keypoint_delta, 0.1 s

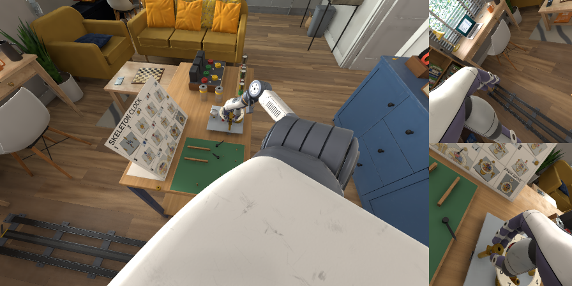R 83 625 585, 0 100 0, -95 0 32, 13, tips 15 32 124, 23 60 125, 6 61 125, -10 43 56, -22 41 51. L -477 245 113, 0 100 0, 78 0 -62, 96, tips 15 12 123, 21 -106 124, 4 -106 125, -13 -107 122, -28 -104 102. Base. Head -52 55. Camera 738, 0 82 57, 100 0 0

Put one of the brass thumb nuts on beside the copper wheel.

R500503500488501504513501495t501511497i499496499m500495498r499500500l500500500 L500500500 B500500500
